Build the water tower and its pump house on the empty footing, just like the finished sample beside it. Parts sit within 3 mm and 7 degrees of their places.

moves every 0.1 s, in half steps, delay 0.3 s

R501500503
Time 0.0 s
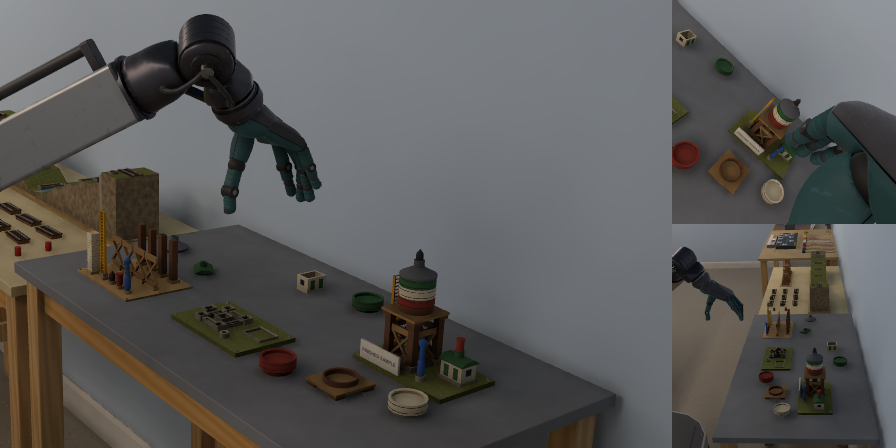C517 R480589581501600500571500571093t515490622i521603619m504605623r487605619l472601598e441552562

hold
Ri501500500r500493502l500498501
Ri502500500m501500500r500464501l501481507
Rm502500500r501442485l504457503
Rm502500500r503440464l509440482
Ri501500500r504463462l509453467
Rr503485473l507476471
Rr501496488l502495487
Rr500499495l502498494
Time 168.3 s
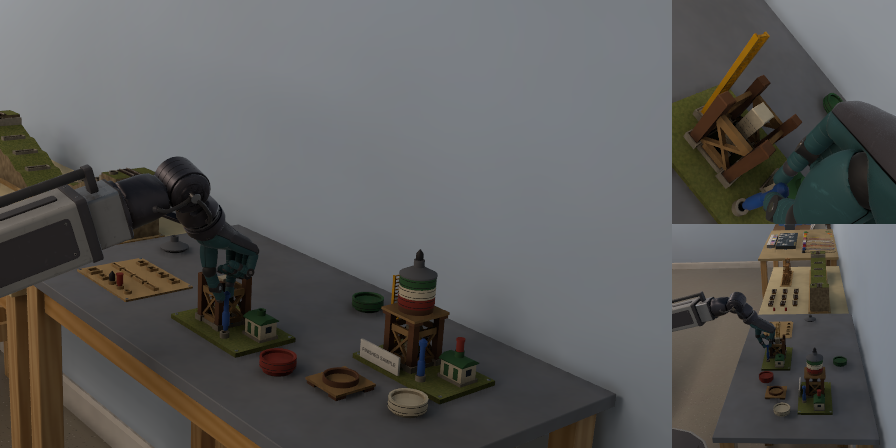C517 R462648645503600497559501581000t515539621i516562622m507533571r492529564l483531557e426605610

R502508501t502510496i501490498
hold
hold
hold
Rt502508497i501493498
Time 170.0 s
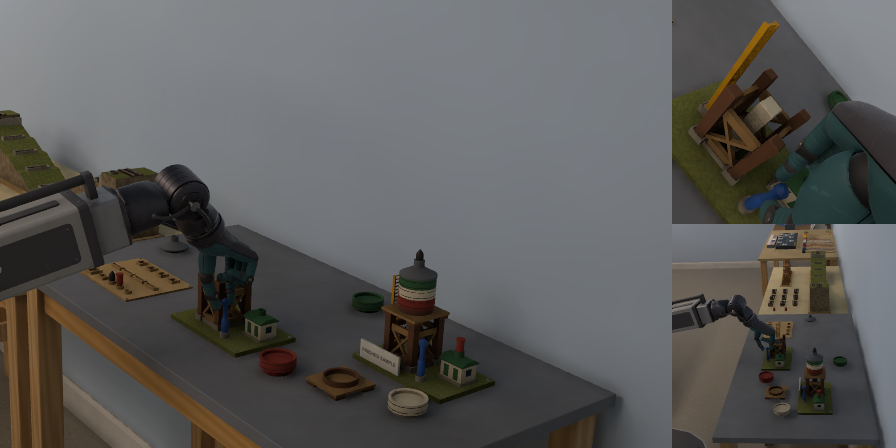C517 R462651645503600497559501581006t515530622i515569623m507533574r492529568l482530560e426607610

Rm500501503r500501503l500501502
Rr499501503l500501502
Rm500501502r500501504l500501505
Rm500500502r500501503
hold
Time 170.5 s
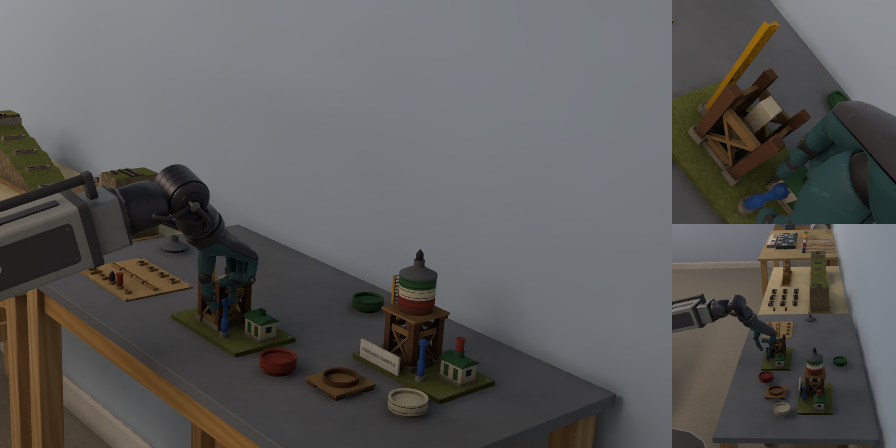C517 R462651645503600497559501581012t515526621i515570623m507536583r492530575l482532566e426607610

Rm499500502
Rt500498500i500502500
R502490501i500501500m500500501
R502476501
R497450505
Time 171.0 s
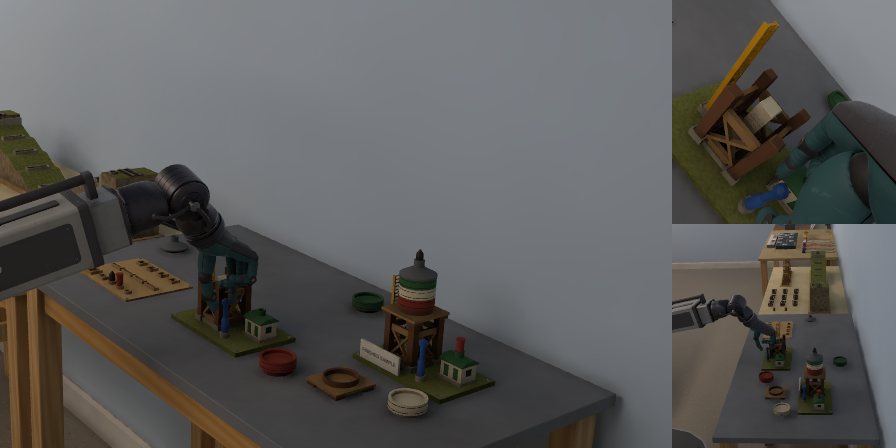C517 R462651645503600497559501581012t515526621i515570623m506536586r492532578l482532570e426607610

R491424513
R473416531
R455426547
R441450562
R432472570501500503500
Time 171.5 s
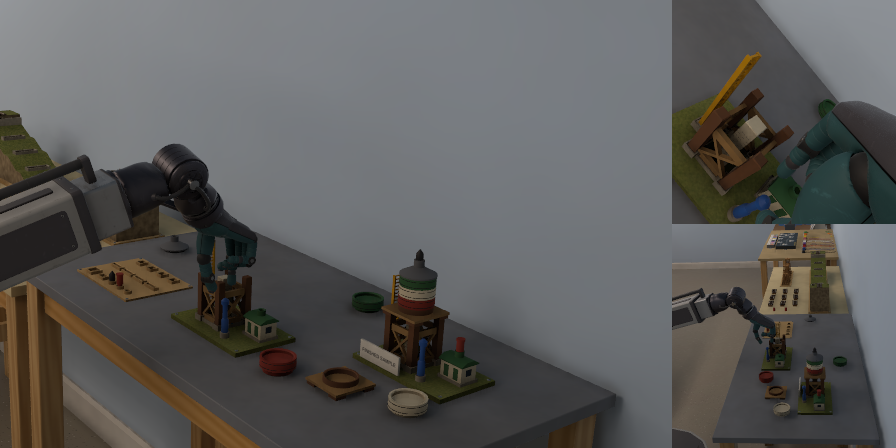C517 R460638647503600497559501581014t515524621i515571623m506536587r492532578l482532570e424595613

R426490577
R426502577504498502500
R426514577
R428524573
R428532573501500503500
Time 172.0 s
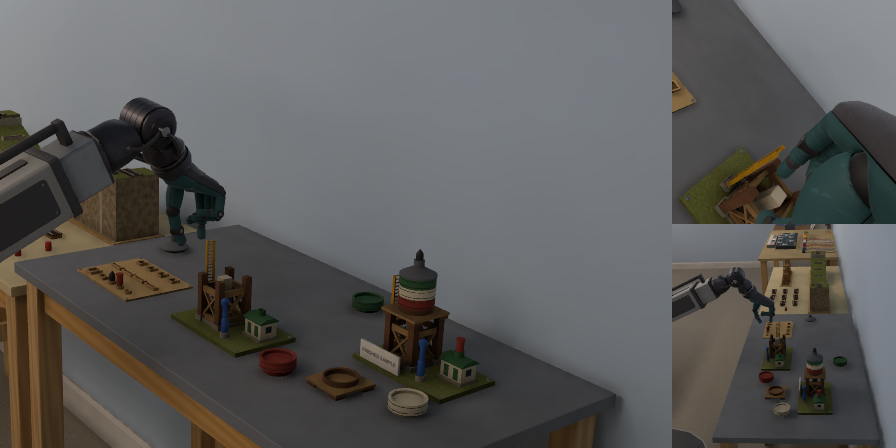C517 R444628663502600497559501581014t515524621i515571623m506536587r492532578l482532570e413589624

R432538570503500504500
R434544570
R436552566
R442562560502500501500
R447570554
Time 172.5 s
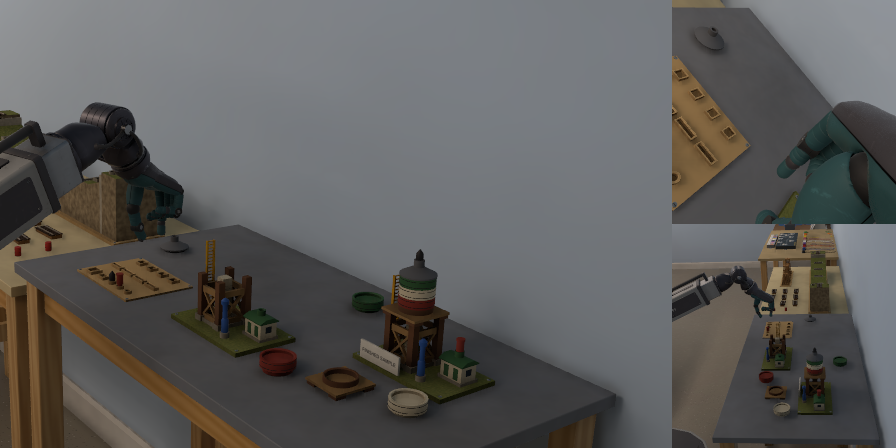C517 R423636685501600499558500581014t515524621i515571623m506536587r492532578l482532570e395596642

R463566537
R480554521502500501500
R494534508
hold
R503502499
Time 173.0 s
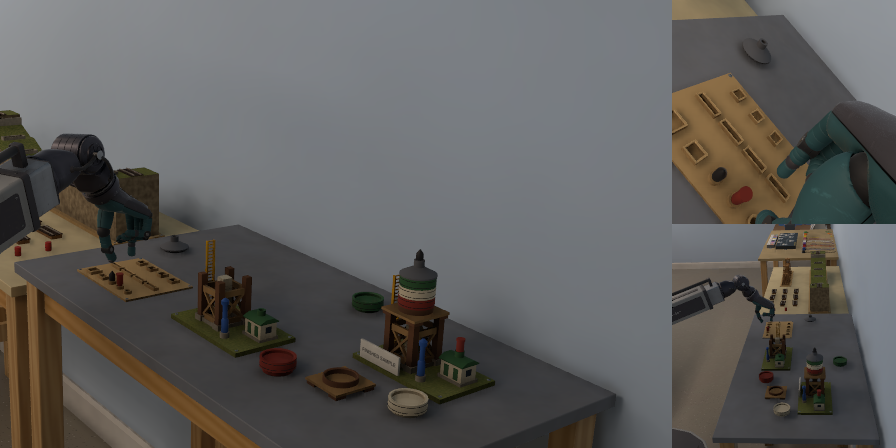C517 R409653698501600499559500581014t515524621i515571623m506536587r492532578l482532570e385610652

hold
Ri499502500
R503506499t500503500i499499500
R502514501502500501500t500504500i500498500
R504520502i500497500
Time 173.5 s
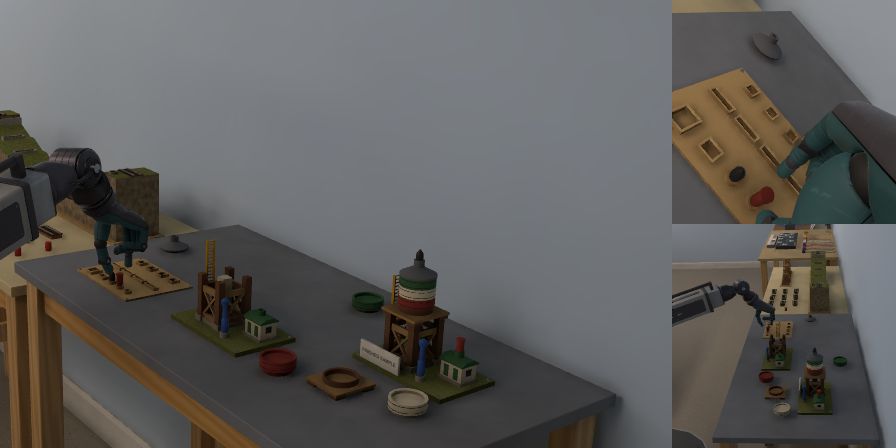C517 R408656699501600500559500581014t515524621i515571623m506536587r492532578l482532570e385611652

R504520500t500503500i500497500
R503516499t500503501i500497500
R503512499i500497500
R503508499t500504500i501496499
Rt500505500i501496500
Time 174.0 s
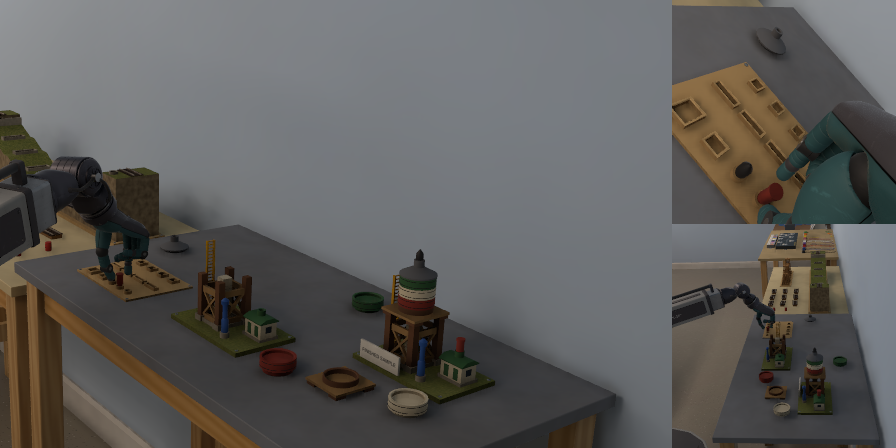C517 R408660699501600501558499581008t515529622i515568623m506536587r492532578l482532570e385615652

Rt500505500i500498500
Rt500504500i500501500
Rt500504500i500499500
Ri500498500
Ri500499500
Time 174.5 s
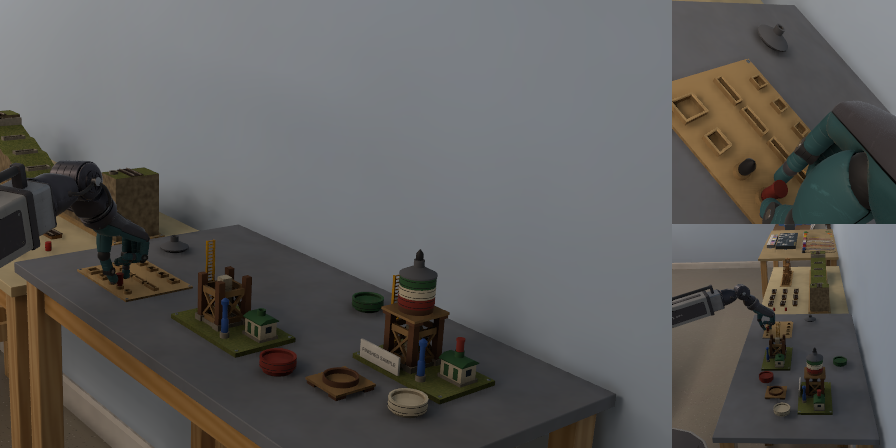C517 R409661699501600501558499581000t515535622i516563622m506536587r492532578l482532570e385616651

Rt500500499i500498500
Rt500503499i500497500
Rt501508497i501493498m500499497r500499496l501500498
Rt501510496i501492498m500498496l502499496
Rt501509497m500498496r500499496
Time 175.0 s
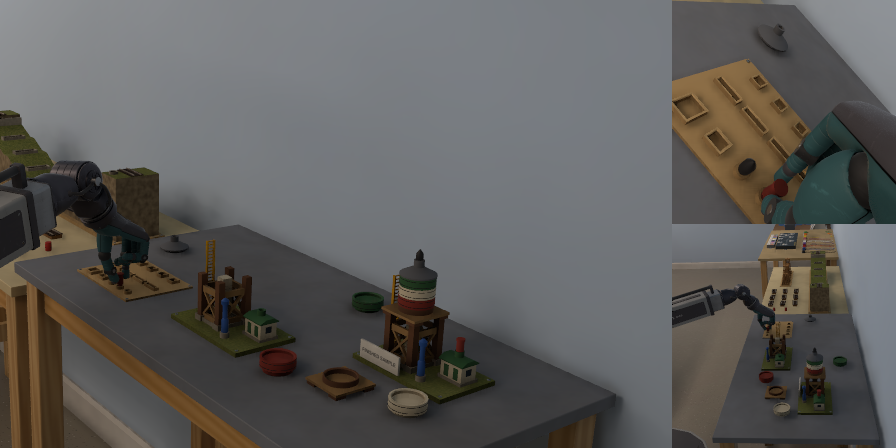C517 R409661699501600501558499581000t515537622i516562622m506536587r492532578l482532570e385616651

Rm500498496r500499496l502499496
R502500501m500498496r500499496l501499496
Rm500498496r500499496l501499496
Rm500499496r500499496l501499496
Rm500499496r500499496
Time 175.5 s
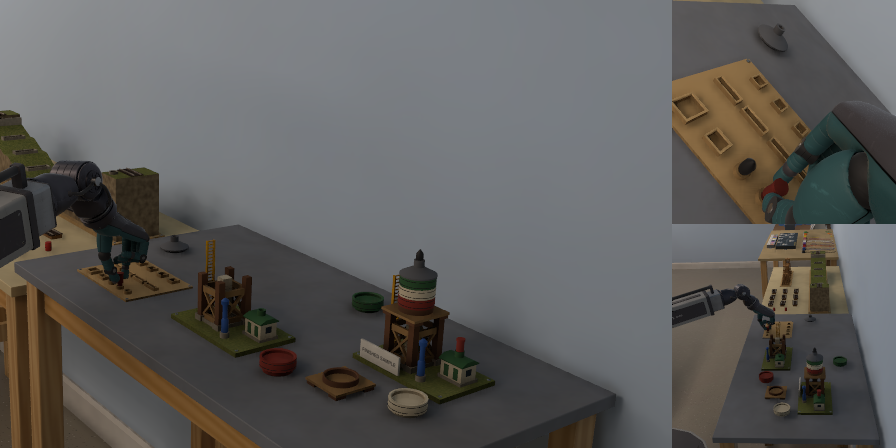C517 R409661699501600501558499581000t515538622i516561622m506534582r492530574l483531565e385616651

Rm500499496r500499496l500500498
Rm500499496r500499496l500501498
Rm500499496r500499496
Rm500499496r500500496l500501499
R503492499
R503476499m500500497l500500499
R506448497
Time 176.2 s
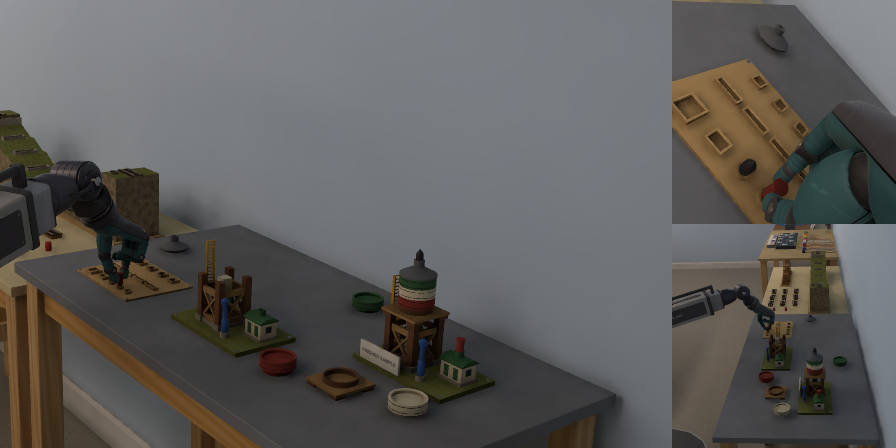C517 R408661699501600501558499581000t515538622i516561622m507532574r492528566l483531558e385616652

R515418492m500501498r500500498
R527404483
R543404470
R557410460
R571422451
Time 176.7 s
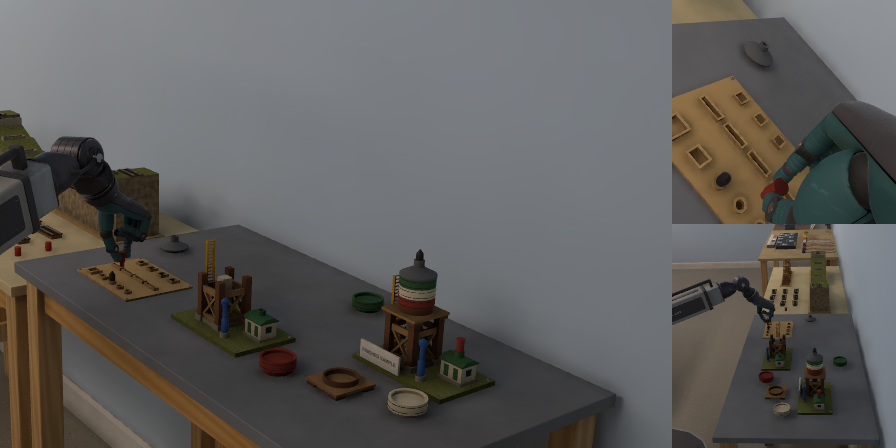C517 R411645697501600501559499581000t515539622i516561622m507533571r492528564l483531556e387603650

R579438444
R584452438
R588462435
R590474434
R593484433
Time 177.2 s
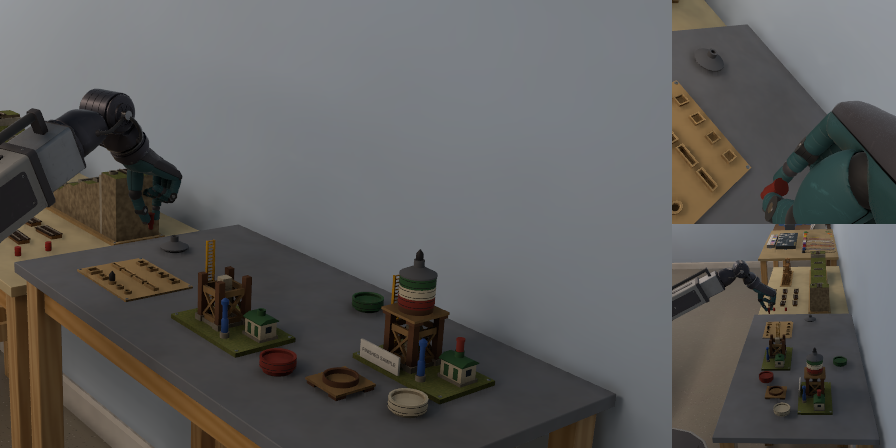C517 R429626684500600501558499581000t515539622i516561622m507533570r492528564l483531556e402587640

R594494432499500502500
R594504432
R591516433
R588530435
R586542439
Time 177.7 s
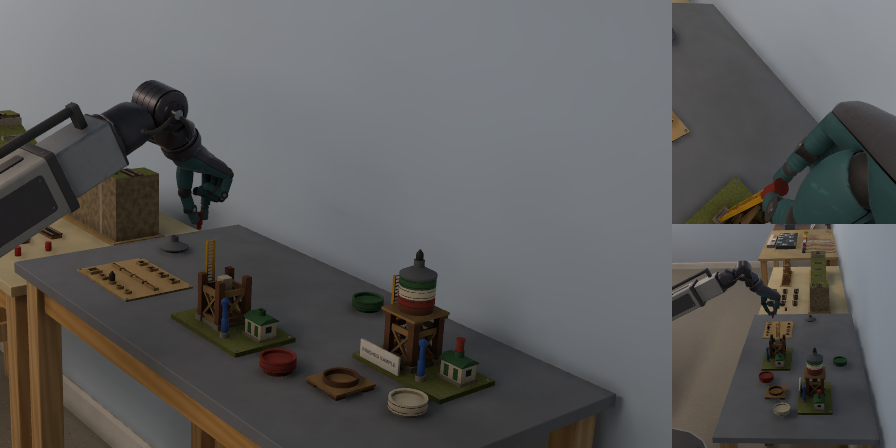C517 R453622666499600501558500581000t515539622i516561622m507533570r492528564l483531556e423583626

R578560446
R562576454
R544580467
R523568485
R510546494
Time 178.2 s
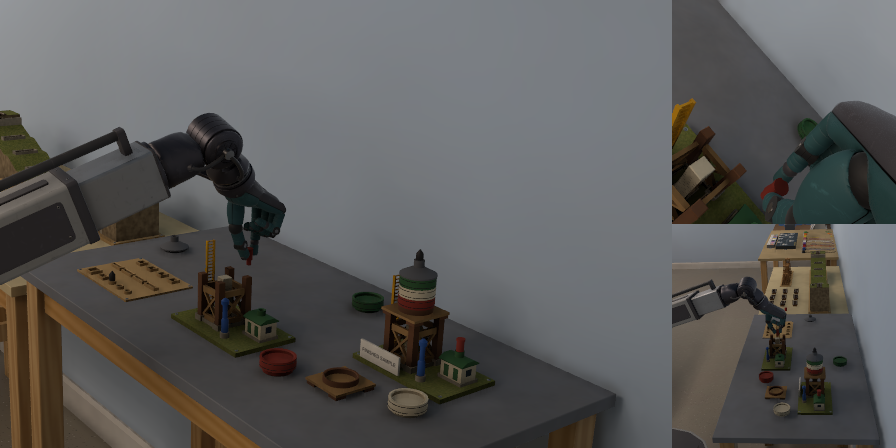C517 R473633651499600500558500581000t515539622i516561622m507533570r492528564l483531556e438590616

hold
R500504500
hold
hold
R502504501499500502500
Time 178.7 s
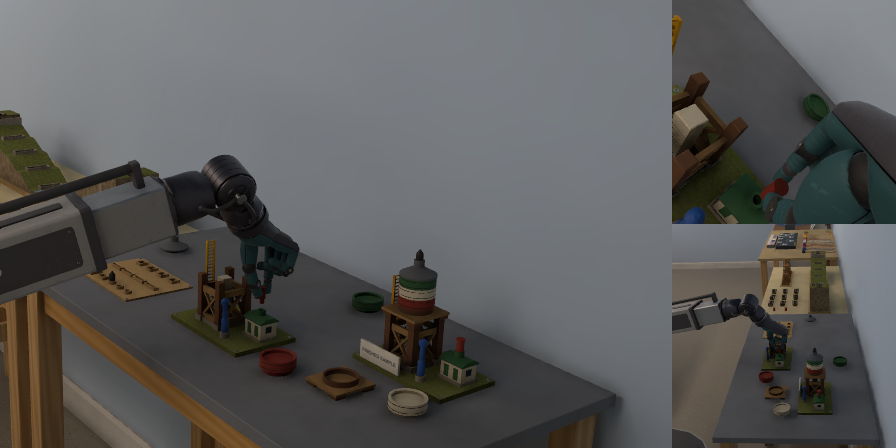C517 R477646648500600500558500581000t515539622i516561622m507533570r492528564l483531556e443603612

R502508501500500504500
R501510498
R501512498
R502512501
R501514503
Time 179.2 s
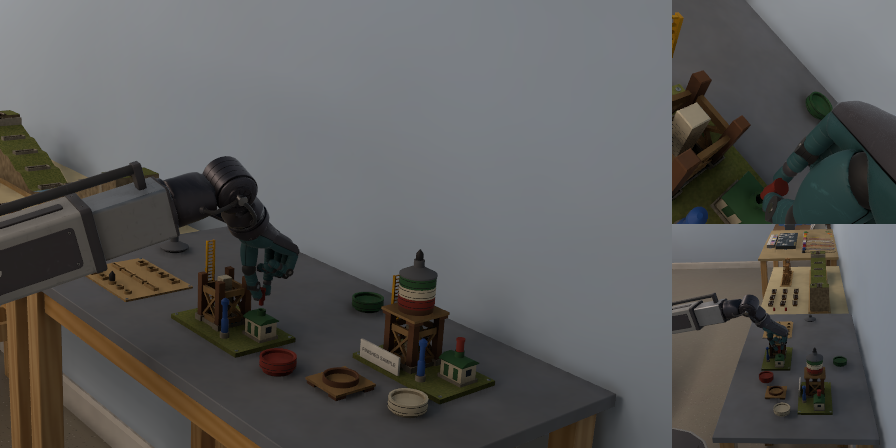C517 R477647648498600500559501581000t515539622i516561622m507533570r492528564l483531556e443604612

R502514501
R500512500
hold
R502502501
hold
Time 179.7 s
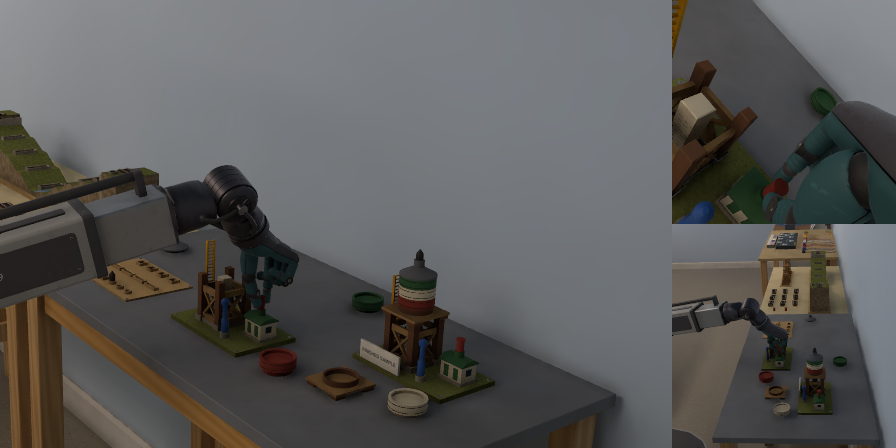C517 R477651648498600500558501581000t515539622i516561622m507533570r492528564l483531556e443606612

hold
Rt501505498i501494499
Rt500502500i500498500
Rt500499500i500500499r500500501
Ri500501500r500500501
R500500500r500500499
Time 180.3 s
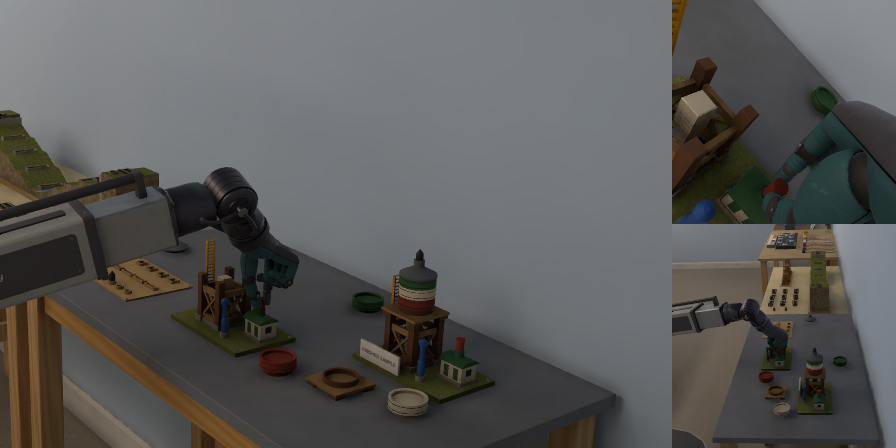C517 R477651648498600500558501581000t515538622i516562622m507533570r492528564l483531556e443607612

Rt500499500i500501500r500500499
Rt500497500i500503500
R502500501t500496500i500505500
Rt500495500i500505500m500500503r500500503l500500502
Rt500493500i499505500m500500506l500500508
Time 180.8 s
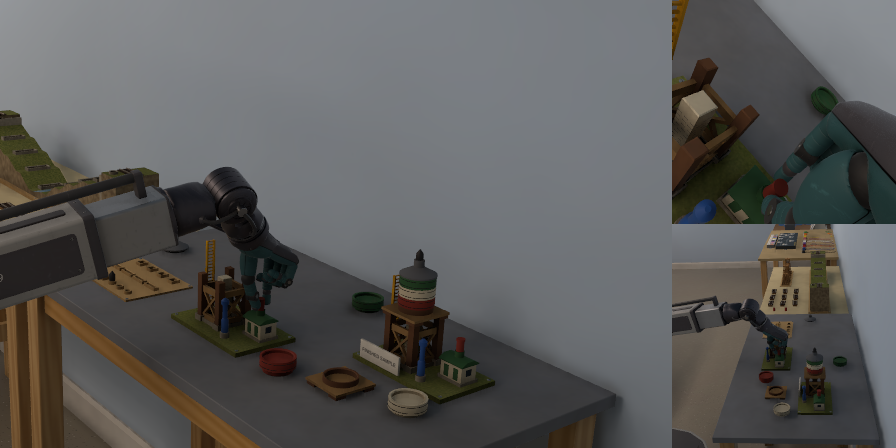C517 R477651648498600500559501581000t515536622i516563622m507533570r492528565l483531556e443606612

Rt500493500i499504500m500502511r499502508l500500506
Rm500502507r499501506l500501509
Rm500501505
Ri500499500m500501503r500501503l500501505
Ri500498500m500501503r500501503l500502504
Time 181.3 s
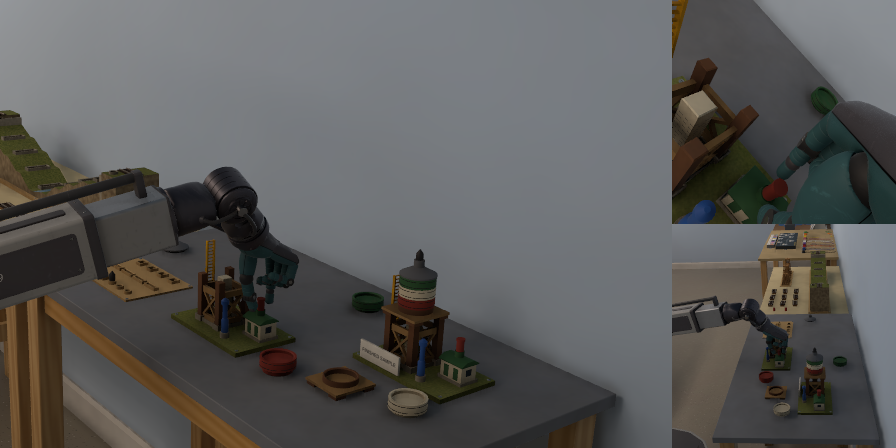C517 R477651648498600500558501581010t515527622i515570623m507534580r492529572l483531564e443606612

Rm500501503r500501503l500501502
Rm499501503l500501502
Rm499501503l500500502
hold
R502498501t500496500i500504500
R502486501t500493500i500508500
R504474497t500490500i500510500
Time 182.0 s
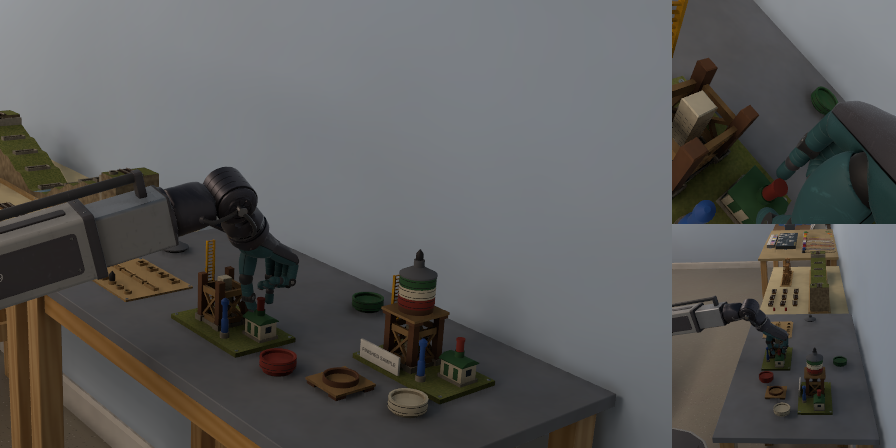C517 R477651648498600500558501581011t515526622i515569623m506536586r492531578l482532570e443606612

R521464477500504500500t500489500i499511500
R542462454498510499500t500488500i500511500
R559476434498514499500t500488500i500511499
R566494424501516498500t500489500i500510499
R568508421501516498500t500489500i500510498
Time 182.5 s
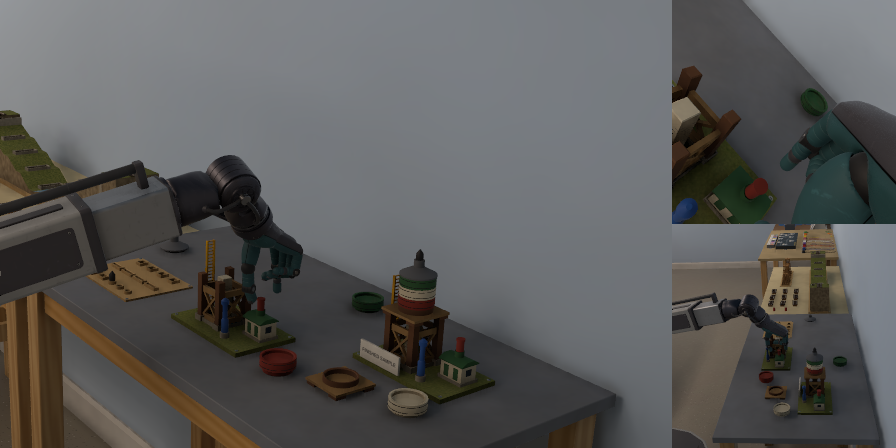C517 R481644643498600500561501579032t515512622i515583623m506536586r492531578l482532570e446601608

R567518422498516499500t500489500i500510498
R568526425498516499500t500490500i500509498
R566534426499518497500
R561544430499516497500
R554552440499514497500
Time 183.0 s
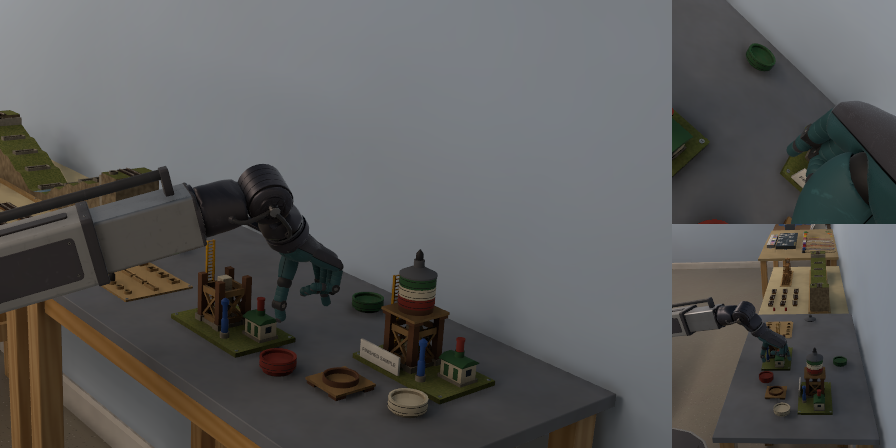C517 R497645624499600500571501571055t515497622i515598620m506536586r492531578l482532570e456601596

R536552460
R518546478498504499500
R506526492
R503510499
hold
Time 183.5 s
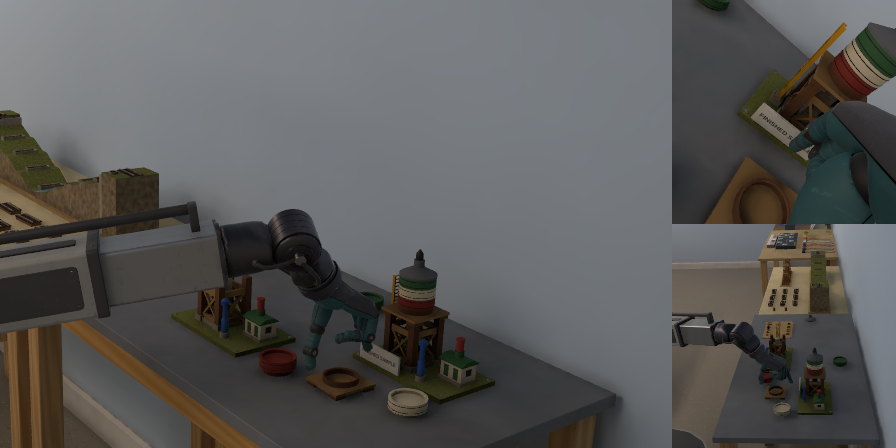C517 R510658609500600500578500562062t515492622i515602619m506536586r492531578l482532570e467613584

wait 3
R499500502
hold
R501500503
R501500503
hold
hold
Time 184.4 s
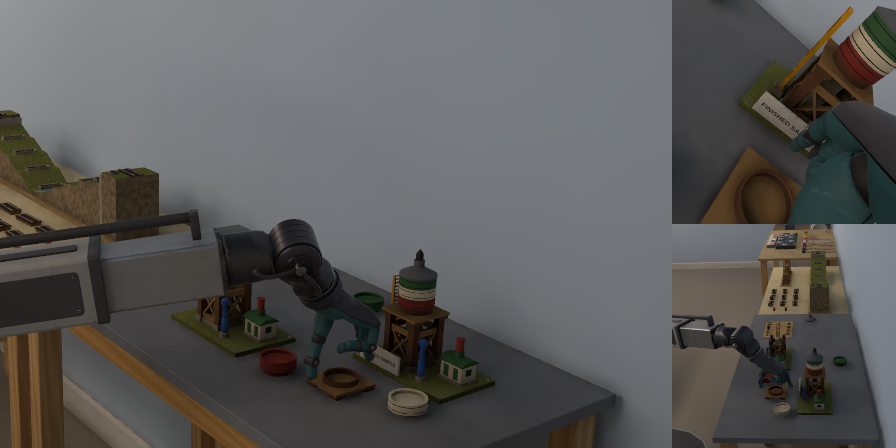C517 R511660609500600500579500562062t515492622i515602619m506536586r492531578l482532570e466614584

R498510499t500503500i500497501
R497520496500502500500t500505500i500496501
R499524497i500496501
R501522498t500501500i500499500
R500518500t500503501i500497501m500500499r500500499l501500500
R500512500t500501500i500504499m500500501r499500500l500501501
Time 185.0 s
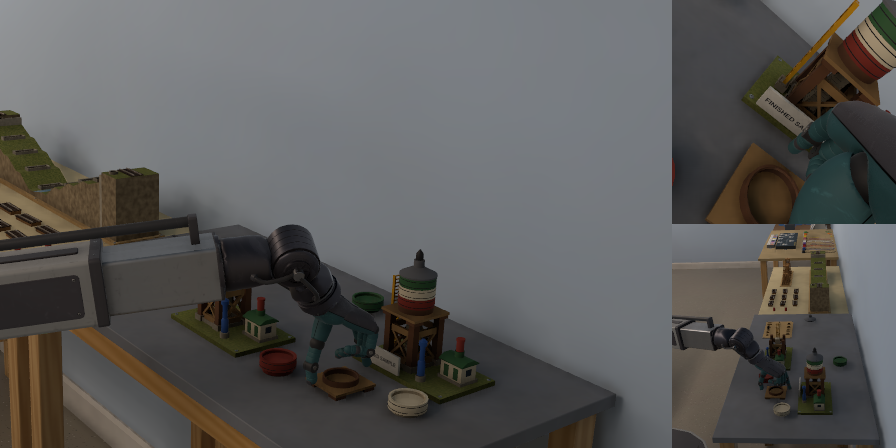C517 R510663608500600500579500561056t515496622i515598620m506536586r492531578l482532570e466616583

R500506500t500502500i500501500
Rt500499500i501500500
Rt500504501i500493502m501500498r500500498l501500499
Rt500508501i500490502m501498496r501499496l502499496
Rm500498496r501499496
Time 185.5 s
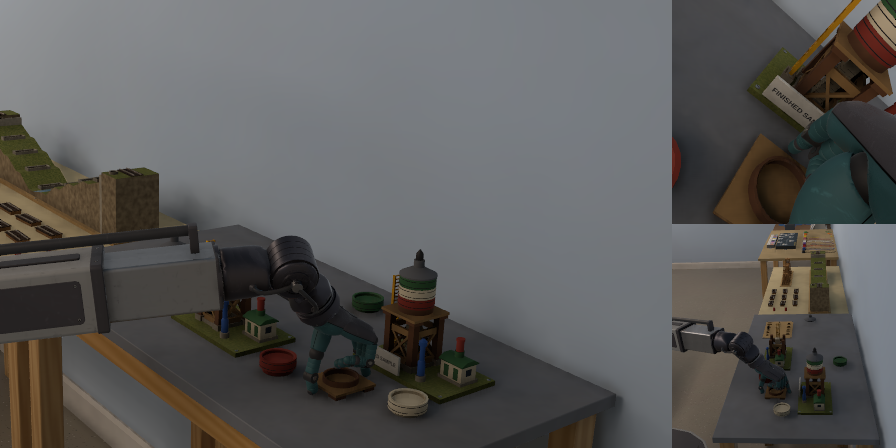C517 R510666608500600500579500561054t515498622i515599620m506536587r491531578l481532571e466619583

R501504503t500499499i500504499m500500499r500500499l501500500
R503506504499500497500i500506499m500502503r500501502l500501502
Rt500497499i500505499
Rl500501502
hold
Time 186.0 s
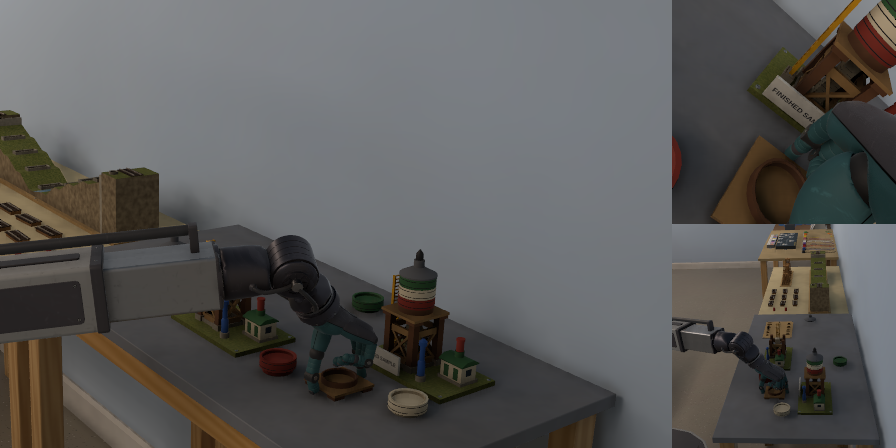C517 R510666608500600500579500561051t515500622i515595621m506535584r492531576l482532568e466619584

R500504500
Rl500500501
R500506500t501504500i500496501
R501506498t501505500i500495501
Ri500495501
R502508501503500499500t500505500i500496500
Ri500498500
hold
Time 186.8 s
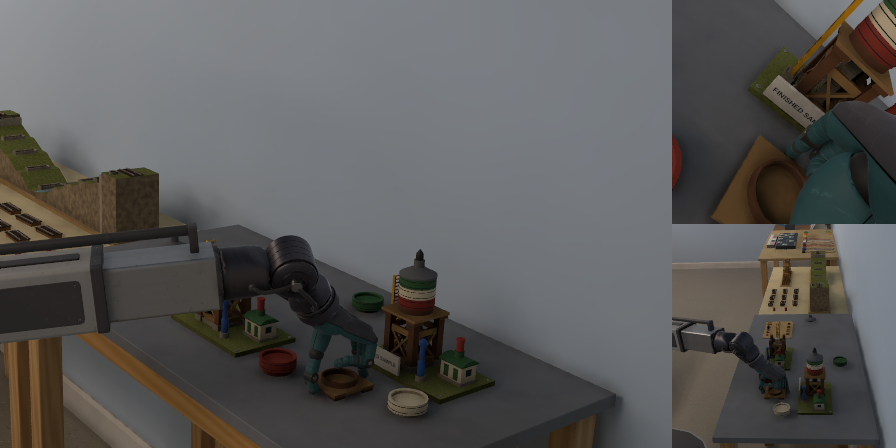C517 R510666608500600499579500561049t515500622i515592622m507536587r492532578l482532570e466619583

Rt500504501i500486502
Rt500509500i500481501m500498496r500499496l501499497
Rt500507501i500486501
Rt500506500i500490500m500498496r500499496l502499496
Rt500505500i501492500m500498496r500499496l501499496
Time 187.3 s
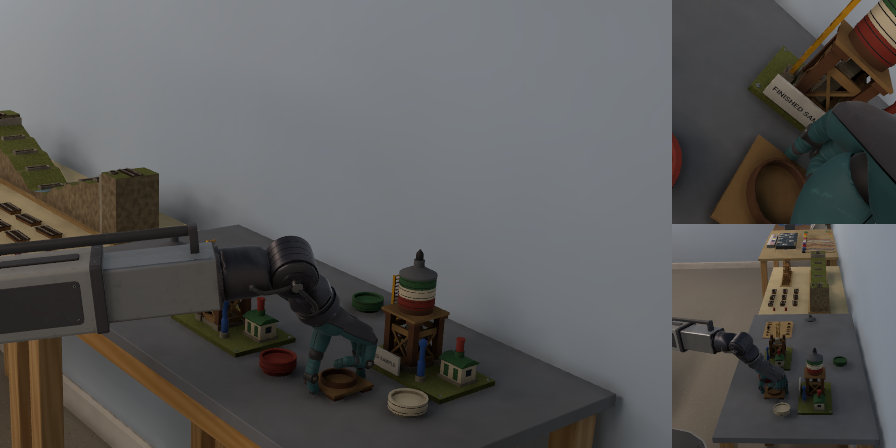C517 R510666608500600500579500561047t515501622i515589622m507536587r492532578l482532570e466619583

Rt500504500m500499496r500499496l501500498
Rt500503500i501492501m500500499r500500498
Ri500493501m500501501r499500500l500501502
Rm500501503r499500501l500501503
Rt500502500r500500502
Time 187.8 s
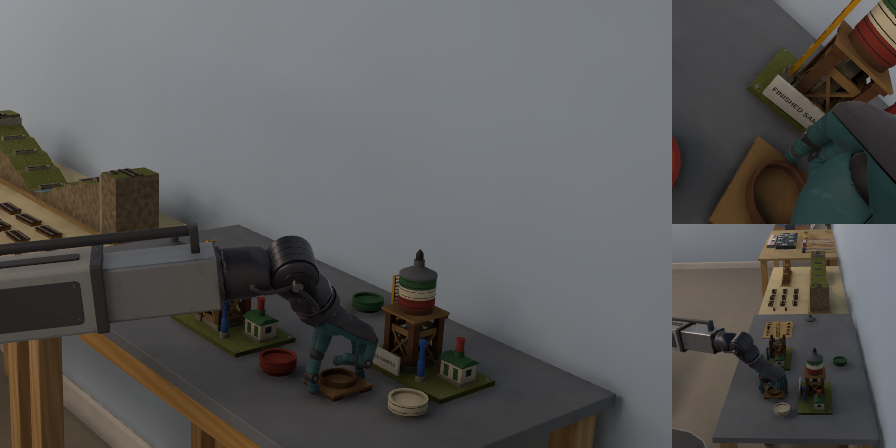C517 R510666608500600500579500561045t515500622i515587622m507533580r492530572l483531564e466619583

Rt500505500i501491500m500501502l500500503
Rt500510500i501486500m500501500r500500499l501500501
Rt500516500i501481500m500499496r500499496l501500497
Rt500513500i501484500l502500496
Rt500510501i501488501m500499496r500499496l501500496
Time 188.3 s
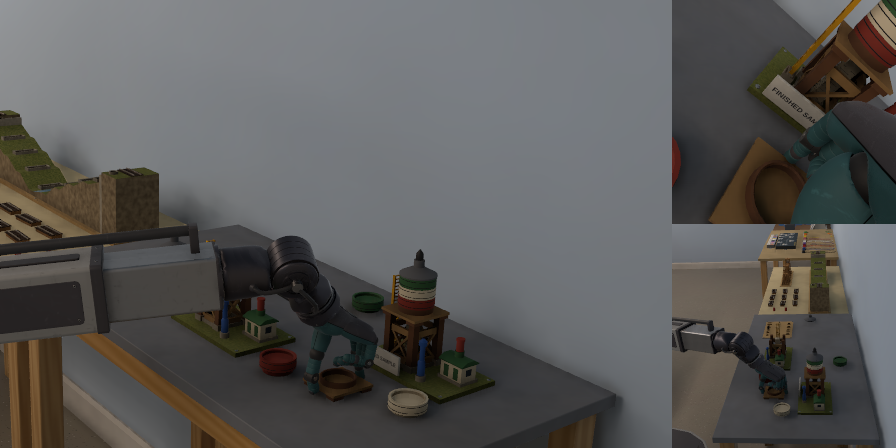C517 R510666608500600500579500561046t515500622i515586622m507535583r492530575l482531567e466619583

Rt500507501i501490501m500499496r500499496l501500496
Rt500506500i501491500l501500498
R500500500t500507500i501489500m500500499r500501498l500500501
R500486500t500512500i501485500m500500499r500501498l500500501
R494462508t500509500i501488500m500500498r500500497l501500499
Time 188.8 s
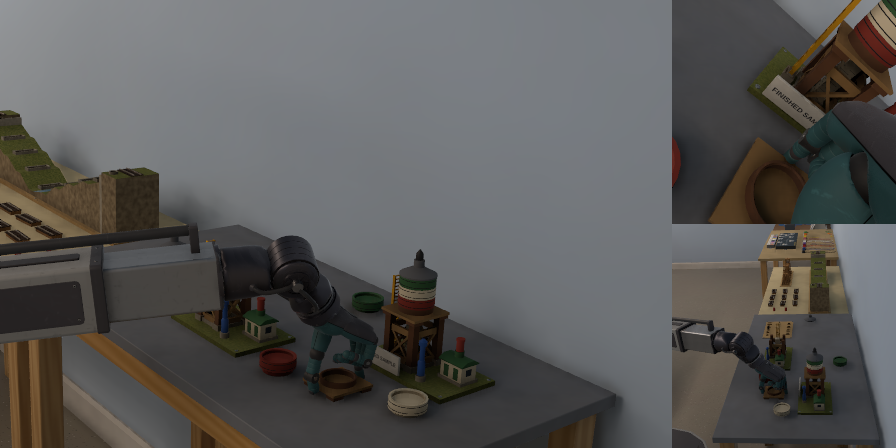C517 R510666608500600500579500561045t515500622i515586623m507533576r492529569l483531561e466619583

R482434522t500507500i501490501l501500499
R466426539t499506500i500491501m500500501r499500499l501500501
R454432555t500504500i500492501m500500503r499501501l500500503
R444444568499498502500m500501504r499501503l500500504
R440456572t500508500i501489500m500501504l500500504
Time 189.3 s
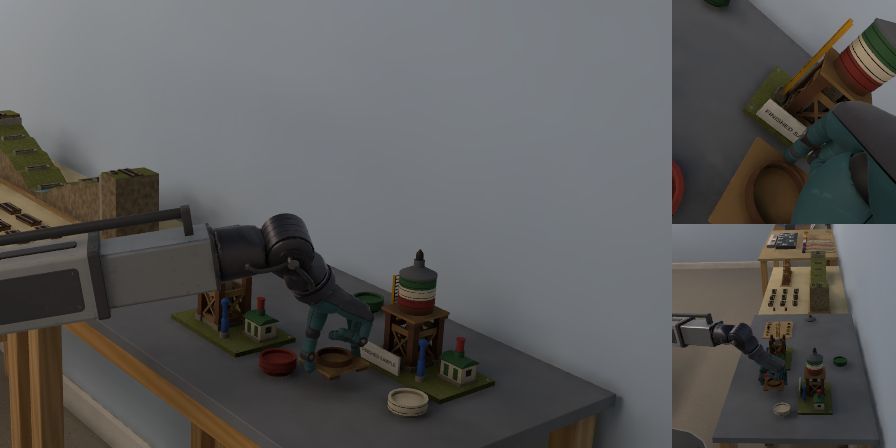C517 R506654612501600500579499561045t515500622i515587623m507533575r492529567l483531560e462609587

R436464575t500515500i501485500m500500499r500500498l501500500
R433470578t500517500i501483500m500499496r500499496l501500497
R432476579t500512500i501487500
R433480580500498500500t500509500i501489500m500499496r500499496l501500497
R433486580t500507500i501491500m500500499r500500497l501500500
